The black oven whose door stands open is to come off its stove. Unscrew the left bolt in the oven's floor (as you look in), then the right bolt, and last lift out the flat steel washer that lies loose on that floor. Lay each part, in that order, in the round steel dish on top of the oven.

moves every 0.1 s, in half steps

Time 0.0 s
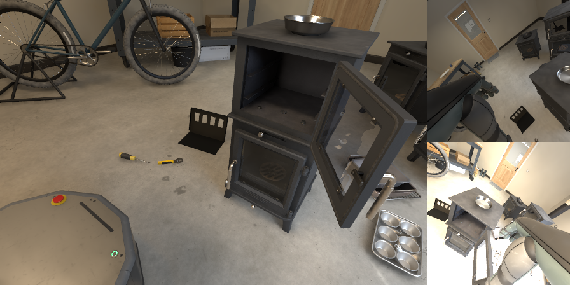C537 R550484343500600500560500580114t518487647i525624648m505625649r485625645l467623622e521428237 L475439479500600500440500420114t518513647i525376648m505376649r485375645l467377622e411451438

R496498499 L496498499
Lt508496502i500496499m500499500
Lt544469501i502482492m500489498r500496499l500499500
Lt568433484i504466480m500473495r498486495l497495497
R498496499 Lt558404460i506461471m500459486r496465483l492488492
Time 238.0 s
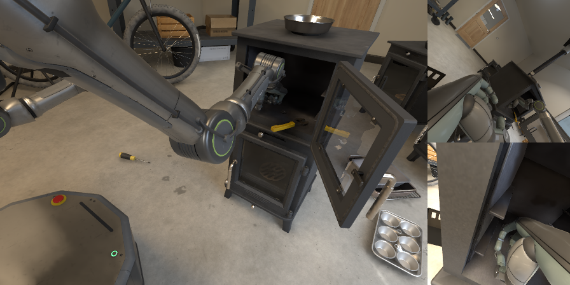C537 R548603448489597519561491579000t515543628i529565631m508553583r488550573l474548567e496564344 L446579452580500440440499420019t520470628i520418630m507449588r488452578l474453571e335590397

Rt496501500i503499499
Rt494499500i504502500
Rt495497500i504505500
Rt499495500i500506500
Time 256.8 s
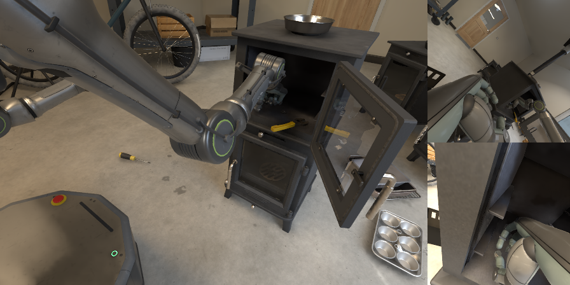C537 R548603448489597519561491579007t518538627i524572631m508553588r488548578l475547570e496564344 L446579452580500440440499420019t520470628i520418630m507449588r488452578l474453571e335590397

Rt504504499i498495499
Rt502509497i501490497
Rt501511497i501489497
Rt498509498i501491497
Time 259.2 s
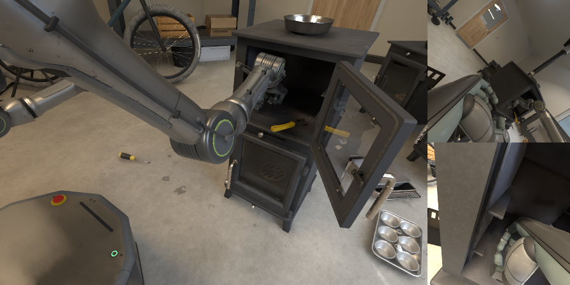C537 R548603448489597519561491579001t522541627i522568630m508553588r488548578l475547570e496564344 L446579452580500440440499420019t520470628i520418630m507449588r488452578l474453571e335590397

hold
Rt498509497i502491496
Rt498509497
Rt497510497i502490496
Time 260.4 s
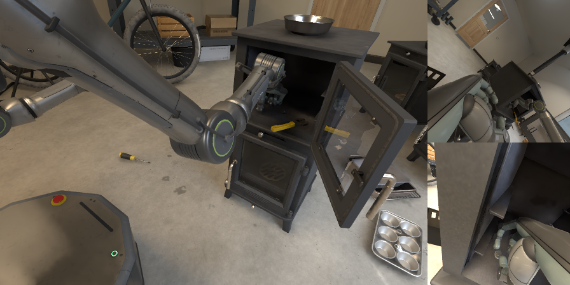C537 R548603448489597519561492579001t509542627i533568630m508553588r488548578l475547570e496564344 L446579452580500440440499420019t520470628i520418630m507449588r488452578l474453571e335590397

Rt510495500i491505500
Rt510497500i490503500
Rt507500500i494499500
Rt503506499i498494499
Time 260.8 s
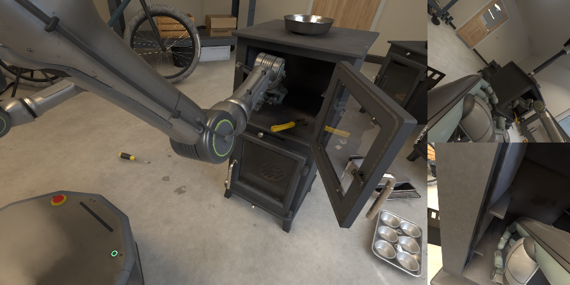C537 R548603448489597519561491579007t521537627i522572630m508553588r488548578l475547570e496564344 L446579452580500440440499420019t520470628i520418630m507449588r488452578l474453571e335590397

Rt501510497i501489497
Rt499510497i502489496
hold
Rt498509497
Ri503491496
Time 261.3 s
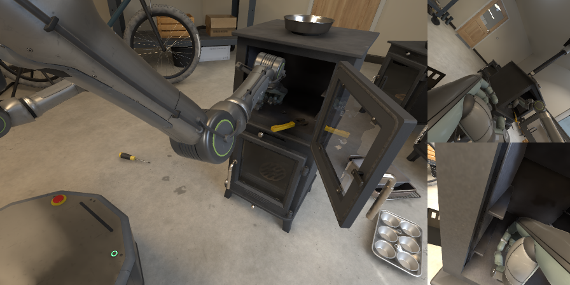C537 R548603448489597519561491579001t521541628i522568631m508553588r488548578l475547570e496564344 L446579452580500440440499420019t520470628i520418630m507449588r488452578l474453571e335590397

Rt497509497
Rt497510496i503490495
hold
Rt498511497i501490496
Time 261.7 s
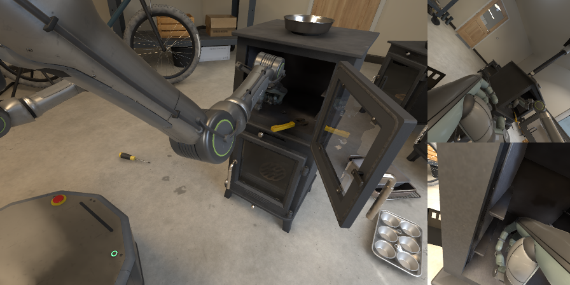C537 R548603448489597519561491579000t517542628i526566631m508553588r488548578l475547570e496564344 L446579452580500440440499420019t520470628i520418630m507449588r488452578l474453571e335590397

hold
Rt495503500i503499500
Rt494501499i503501499
Rt494498499i505503499
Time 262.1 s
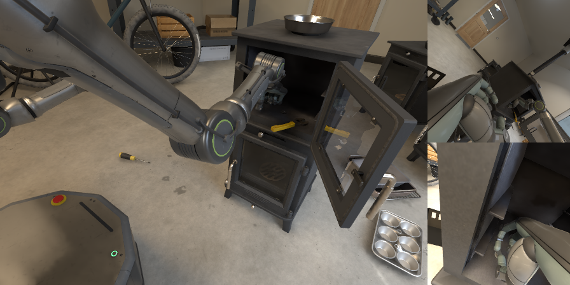C537 R548603448489597519561491579000t512544628i530564630m508553588r488548578l475547570e496564344 L446579452580500440440499420019t520470628i520418630m507449588r488452578l474453571e335590397

Rt497497499i502504500
Rt503495500i498505500
Rt509495500i492505500
Rt512496500i490504500
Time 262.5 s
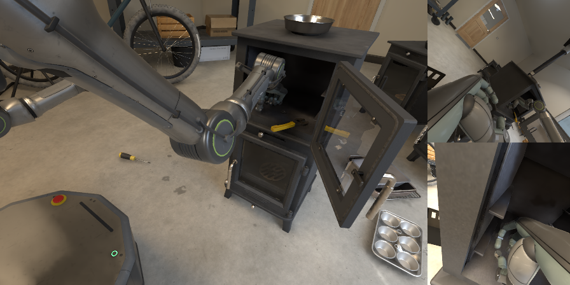C537 R548603448489597519561491579005t513539627i529570630m508553588r488548578l475547570e496564344 L446579452580500440440499420019t520470628i520418630m507449588r488452578l474453571e335590397

Rt508499500i492501500
Rt504503499i496496499
Rt501509498i500491498
Rt501511497i502489497
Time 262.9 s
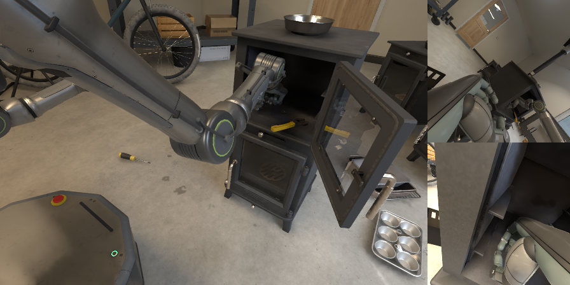C537 R548603448489597519561491579002t521541627i522569630m508553588r488548578l475547570e496564344 L446579452580500440440499420019t520470628i520418630m507449588r488452578l474453571e335590397

Rt499509498
Ri502491496
Rt498509496
Rt497509496i502491495
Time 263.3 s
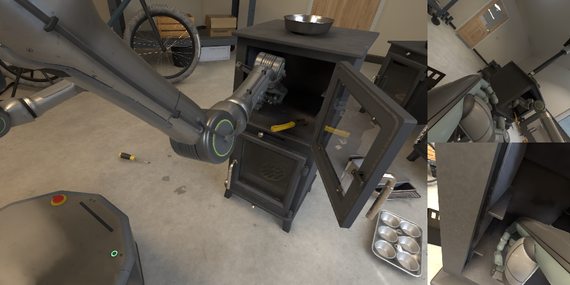C537 R548603448489597519561491579001t521541628i523568631m508553588r488548578l475547570e496564344 L446579452580500440440499420019t520470628i520418630m507449588r488452578l474453571e335590397

Rt497510496i503490495
Rt497511496
Rt497511496i502489495
hold
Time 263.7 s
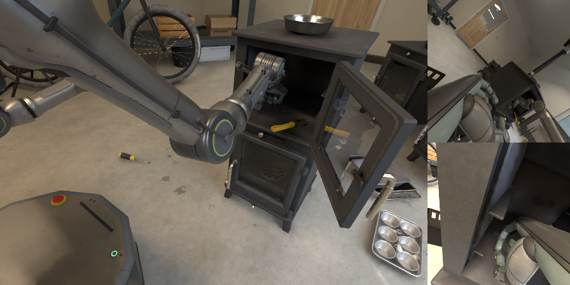C537 R548603448489597519561491579000t515543627i527566631m508553588r488548578l475547570e496564344 L446579452580500440440499420019t520470628i520418630m507449588r488452578l474453571e335590397

Rt500510497
Rt496501500i502500499
Rt494499500i504502500
Rt495498500i504503500
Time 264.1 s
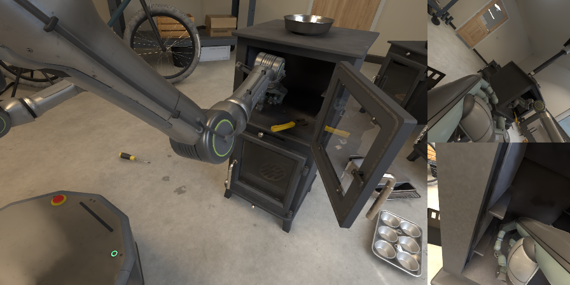C537 R548603448489597519561491579000t511544628i531565630m508553588r488548578l475547570e496564344 L446579452580500440440499420019t520470628i520418630m507449588r488452578l474453571e335590397

Rt500496500i500505500
Rt506495500i494505500
Rt511495500i490505500
Rt510497500i491503500
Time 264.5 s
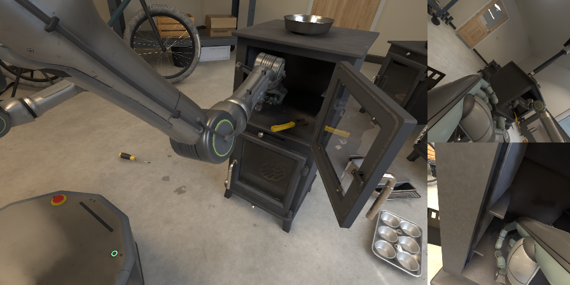C537 R548603448489597519561491579006t516538628i527571631m508553588r488548578l475547570e496564344 L446579452580500440440499420019t520470628i520418630m507449588r488452578l474453571e335590397

Rt506501499i495498499
Rt502507498i499492498
Rt501511497i501489497
Rt499509498i502490497
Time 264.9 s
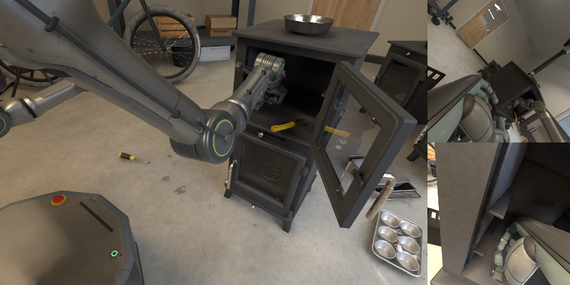C537 R548603448489597519561491579002t521541627i522568630m508553588r488548578l475547570e496564344 L446579452580500440440499420019t520470628i520418630m507449588r488452578l474453571e335590397

hold
Rt498508497
Rt498509496i502491495
Rt497509496
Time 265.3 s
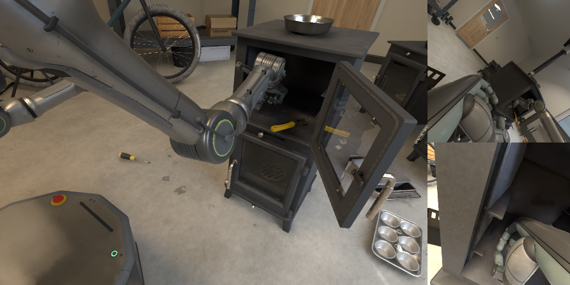C537 R548603448489597519561491579001t520542628i524568631m508553588r488548578l475547570e496564344 L446579452580500440440499420019t520470628i520418630m507449588r488452578l474453571e335590397

Rt497510496i503490495
Rt497510497
Rt497511497i501490496
hold
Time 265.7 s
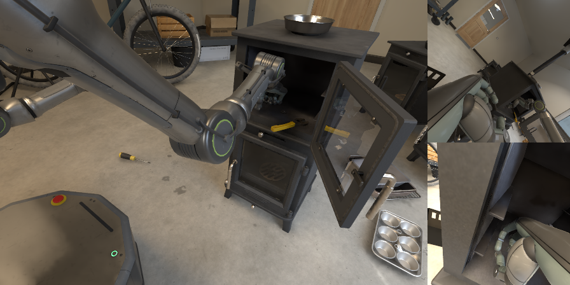C537 R548602448489597519561491579000t515543628i528565631m508553588r488548578l475547570e496564344 L446579452580500440440499420019t520470628i520418630m507449588r488452578l474453571e335590397

Rt495502500i502499500
Rt495500499i504502499
Rt494498499i504503500
Rt499496499i502505500
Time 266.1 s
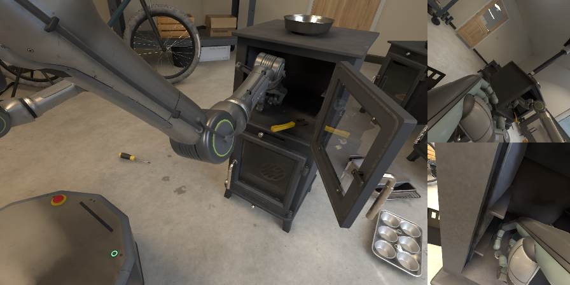C537 R548603448489597519561491579000t509543627i532566630m508553588r488548578l475547570e496564344 L446579452580500440440499420019t520470628i520418630m507449588r488452578l474453571e335590397

Rt503495500i496505500
Rt509496500i491505500
Rt511497500i490503500
Rt508499500i493500500
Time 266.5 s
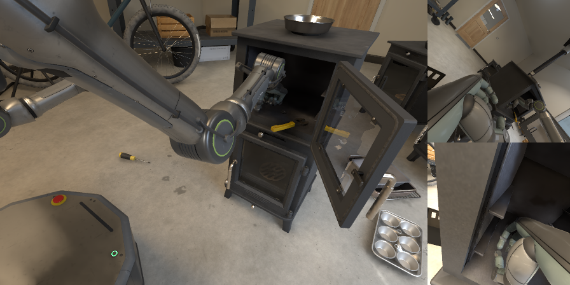C537 R548603448489597519561491579007t520538627i523572630m508553588r488548578l475547570e496564344 L446579452580500440440499420019t520470628i520418630m507449588r488452578l474453571e335590397

Rt504504499i498495499
Rt501509497i501490497
Rt501511497i502489497
Rt499509498
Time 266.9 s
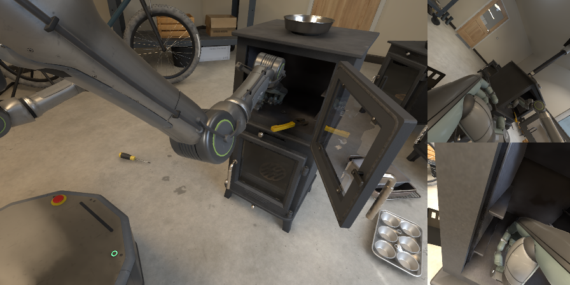C537 R548603448489597519561491579002t522541627i522568631m508553588r488548578l475547570e496564344 L446579452580500440440499420019t520470628i520418630m507449588r488452578l474453571e335590397

Rt498509497i502491496
hold
Rt497509496i502491495
Rt497510496i503490495
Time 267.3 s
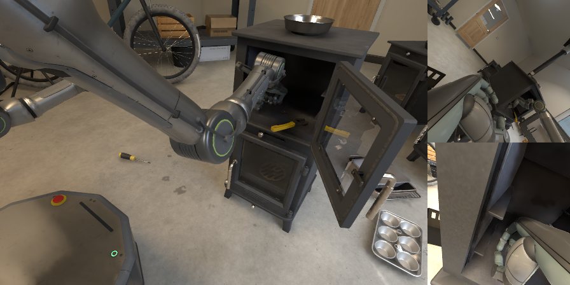C537 R548603448489597519561491579001t520541628i523568631m508553588r488548578l475547570e496564344 L446579452580500440440499420019t520470628i520418630m507449588r488452578l474453571e335590397

Rt497511496
Rt497511496i502489495
Rt499511497
hold
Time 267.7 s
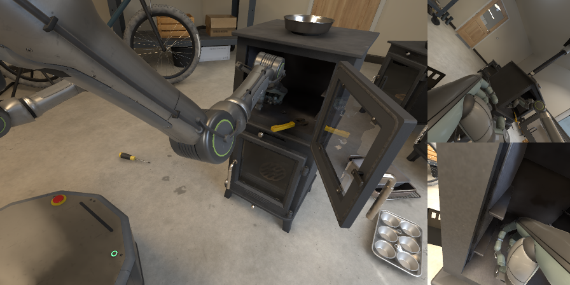C537 R548602448489597519561491579000t515543628i529565631m508553588r488548578l475547570e496564344 L446579452580500440440499420019t520470628i520418630m507449588r488452578l474453571e335590397

Rt495500500i502500499
Rt494498500i504503500
Rt496497500i504505500
Rt501495500i499506500
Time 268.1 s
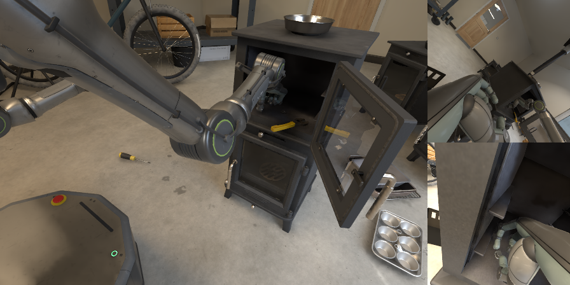C537 R548603448489597519561491579000t510542627i533567630m508553588r488548578l475547570e496564344 L446579452580500440440499420019t520470628i520418630m507449588r488452578l474453571e335590397

Rt507495500i493506500
Rt511496500i490504500
Ri492501500
Rt505502499i496497499
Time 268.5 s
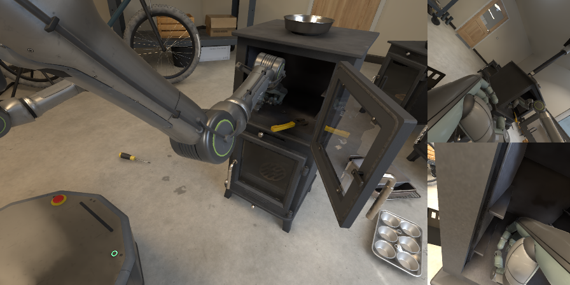C537 R548603448489597519561491579007t520538627i522572630m508553588r488548578l475547570e496564344 L446579452580500440440499420019t520470628i520418630m507449588r488452578l474453571e335590397

Rt502508498i500492498
Rt501511497i501489497
Rt499509498i501491497
hold
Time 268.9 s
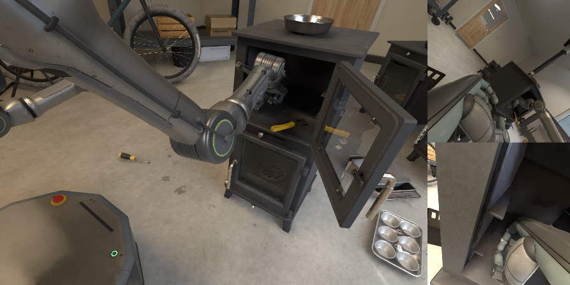C537 R548603448489597519561491579001t521542628i522568631m508553588r488548578l475547570e496564344 L446579452580500440440499420019t520470628i520418630m507449588r488452578l474453571e335590397

Rt498508497i502491496
Rt498509497i503491496
Rt497509496
Rt497510496i503490495
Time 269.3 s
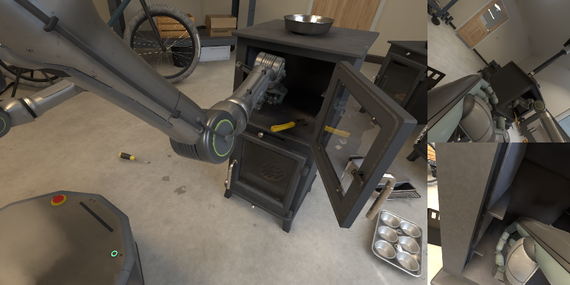C537 R548603448489597519561491579000t518542628i524567631m508553588r488548578l475547570e496564344 L446579452580500440440499420019t520470628i520418630m507449588r488452578l474453571e335590397

hold
Rt498511497i501490496
hold
Rt496502500i503499500
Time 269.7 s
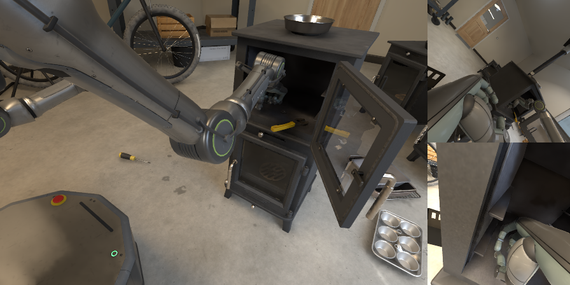C537 R548602448489597519561491579000t514543629i529565631m508553588r488548578l475547570e496564344 L446579452580500440440499420019t520470628i520418630m507449588r488452578l474453571e335590397

Rt494499499i504502499
Ri504503499
Rt499496499i501505500
Rt505495500i495505500
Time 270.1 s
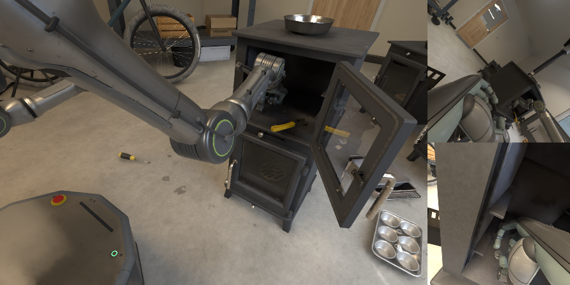C537 R548603448489597519561491579002t510541627i532568630m508553588r488548578l475547570e496564344 L446579452580500440440499420019t520470628i520418630m507449588r488452578l474453571e335590397

Rt510495500i491505500
Rt511497500i491503500
Rt507500500i494499500
Rt503505499i498494499
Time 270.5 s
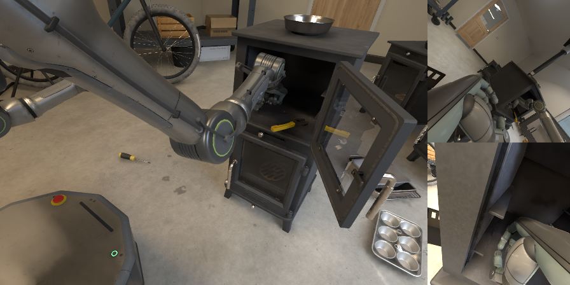C537 R548603448489597519561491579006t522538627i522571630m508553588r488548578l475547570e496564344 L446579452580500440440499420019t520470628i520418630m507449588r488452578l474453571e335590397

Rt501510497i501489497
Rt499510497i502489496
hold
Rt498509497
Rt497509497i502491496
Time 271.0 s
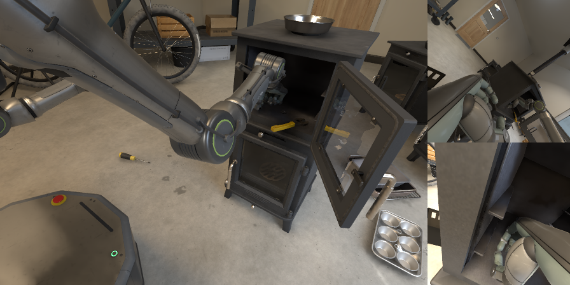C537 R548603448489597519561491579001t521541627i522568631m508553588r488548578l475547570e496564344 L446579452580500440440499420019t520470628i520418630m507449588r488452578l474453571e335590397

Ri503490496
Rt497510496i503490495
Ri503490495
Rt498511496i501490495
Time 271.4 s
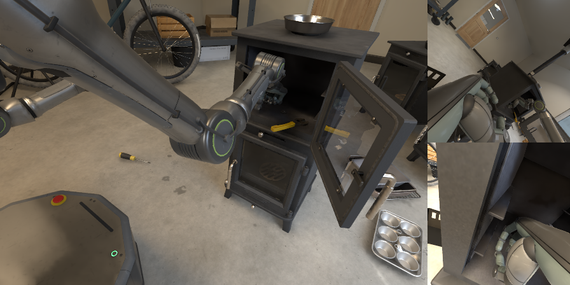C537 R548603448489597519561491579000t517542628i526566631m508553588r488548578l475547570e496564344 L446579452580500440440499420019t520470628i520418630m507449588r488452578l474453571e335590397

Ri500491496
Rt500509498i499493497
Rt498506498i500496497
Rt495501499i503501499
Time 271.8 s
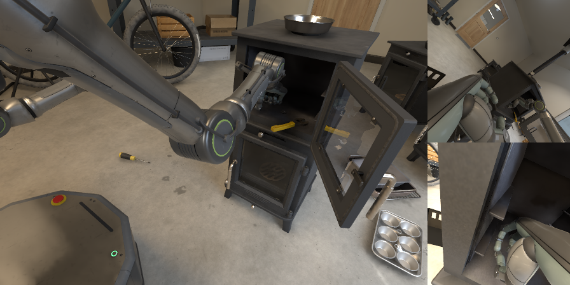C537 R548602448489597519561491579000t515543628i529564631m508553588r488548578l475547570e496564344 L446579452580500440440499420019t520470628i520418630m507449588r488452578l474453571e335590397

Rt493499500i504504500
Rt497497500i502505501
Rt503495500i498506500
Rt508495500i493505500
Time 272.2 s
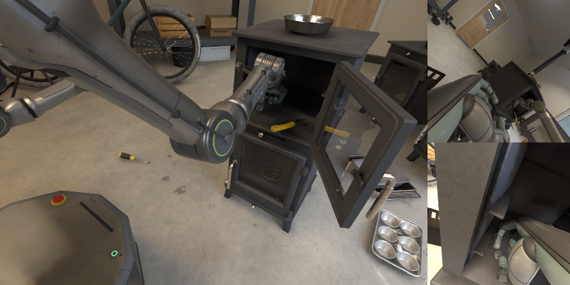C537 R548603448489597519561491579002t511541628i532569631m508553588r488548578l475547570e496564344 L446579452580500440440499420019t520470628i520418630m507449588r488452578l474453571e335590397

Rt510496500i491504500
Rt499501500i501500500
Rt501500501i498501500m500499500
Rt503499500i496502499l500499501
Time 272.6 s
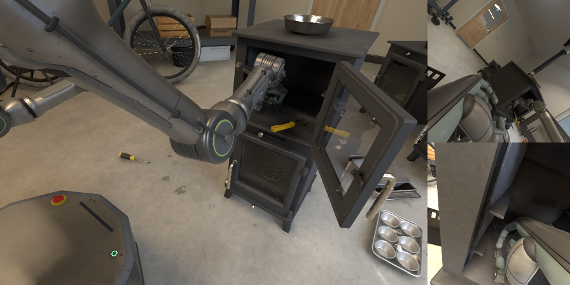C537 R548603448489597519561491579006t515539628i527572631m508553588r488548578l475547570e496564344 L446579452580500440440499420019t520470628i520418630m507449588r488452578l474453571e335590397

Rt505501500i494501499
Rt503505500i498495499
Ri500495500
Rt500501500i500495500m500500501
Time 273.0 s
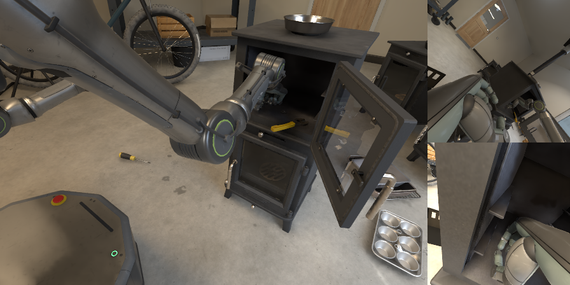C537 R548603448489597519561491579002t521541628i522570630m508552588r488548578l475546571e496564344 L446579452580500440440499420019t520470628i520418630m507449588r488452578l474453571e335590397

Rt500499500i499500500
Rt500502498i500498498m500500499r500500499l500500499
Rt501505497i501495497m500500496r500500497l500500497
Rt501507497i501494497r500500496l501500497
Rt500503499i500497499m500500496l501501497
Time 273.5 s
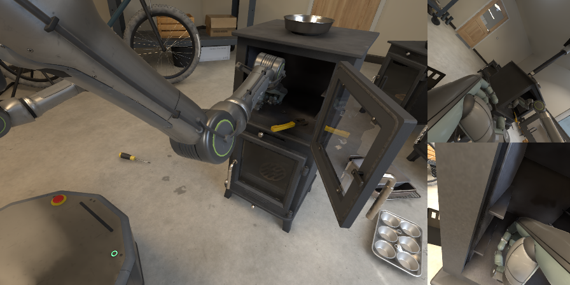C537 R548603448489597519561491579001t521541627i522569629m508552585r488548575l475546568e496564344 L446579452580500440440499420019t520470628i520418630m507449588r488452578l474453571e335590397

Rt501504499m500500496r500500497l501501497
Rt501505498i501496498m500500496r500500497l500501497
Rm500500496r500500497l500501497
Rt501506498i501495498m500500497r500501497l500501497
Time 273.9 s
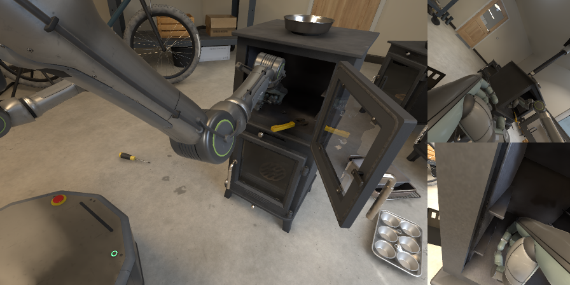C537 R548603448489597519561491579001t521541628i522569629m508552580r488548572l475548564e496564344 L446579452580500440440499420019t520470628i520418630m507449588r488452578l474453571e335590397

Rm500501497r500501497
hold
Rt501507497i501494497m500501497r499501498l500501498
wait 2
Rr500502498
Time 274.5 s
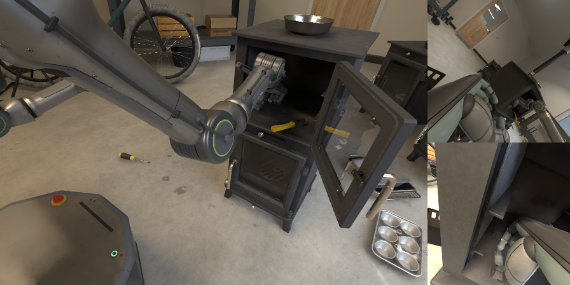C537 R548603448489597519561491579002t521541628i522569629m508553575r488550567l474549561e496564344 L446579452580500440440499420019t520470628i520418630m507449588r488452578l474453571e335590397

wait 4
Rm500500501r500500501l500500501
Rt500498499i500502499m500500502r500499502l500500502
Rt500496500i500505500m500500503r500499503l500499502
Rm500500503l501499502
Rt501497501m500500503r500500502l501499502
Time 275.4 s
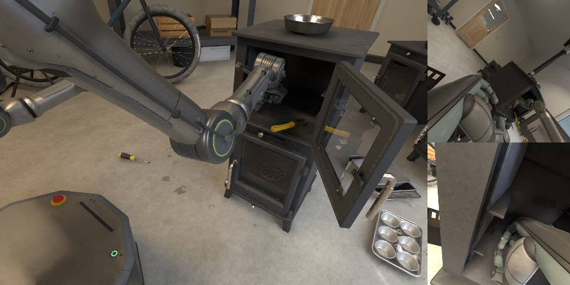C537 R548603448489597519561492579007t521538628i522573629m508553578r488550570l474549563e496564344 L446579452580500440440499420019t520470628i520418630m507449588r488452578l474453571e335590397

Ri499501500m500500503r500500502l501500502
hold
Rt501502499i500497499r500500502l500500501
Rt501507498i501493498m500500501l500500501
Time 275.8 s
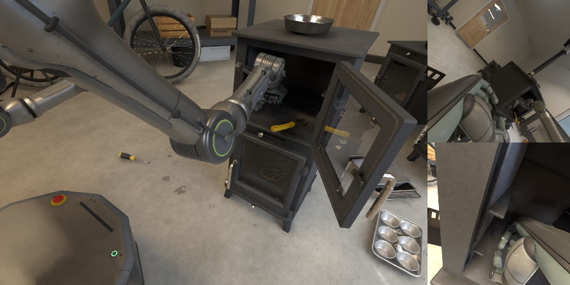C537 R548603448489597519561491579007t522538628i521572629m508553581r488550572l474548565e496564344 L446579452580500440440499420019t520470628i520418630m507449588r488452578l474453571e335590397

Rt501511497i502489497
Rt499510497i502490497m500500501l501500501
Rt498509497m500500501
Rt497509497m500500501
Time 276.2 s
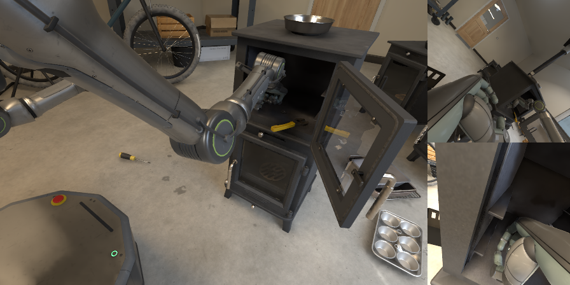C537 R548603448489597519561491579002t521541628i522569629m508553582r488550573l475548566e496564344 L446579452580500440440499420019t520470628i520418630m507449588r488452578l474453571e335590397

Rt497510496i502491496r500499501
Rt497510496i503491496m500500501l500500501
Rt497511496i503491496
Ri502491496
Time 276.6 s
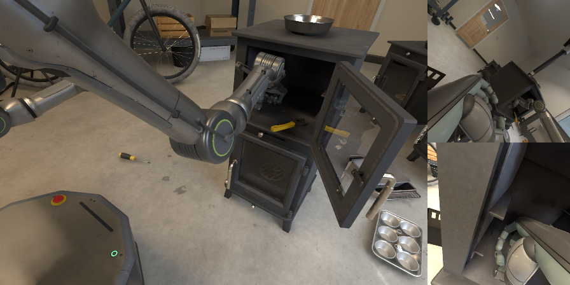C537 R548603448489597519561491579000t517543628i527567629m508553583r488549574l474548567e496564344 L446579452580500440440499420019t520470628i520418630m507449588r488452578l474453571e335590397

Rt499511497i501491496
Rt499511497i500491496
Rt495503500i503498500
Rt494501499i503501499
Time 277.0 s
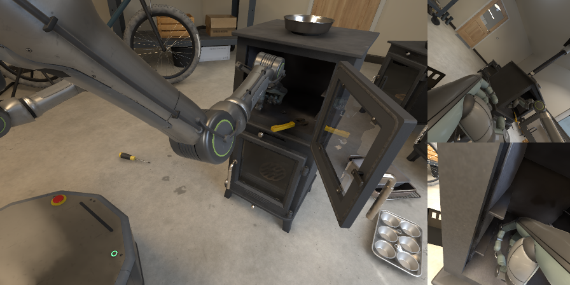C537 R548603448489597519561492579000t512544629i531563629m508553583r488549574l474548567e496564344 L446579452580500440440499420019t520470628i520418630m507449588r488452578l474453571e335590397

Rt493499499i503504500
Rt497497500i502505500
Rt503494500i497506500
Rt510494500i492506500
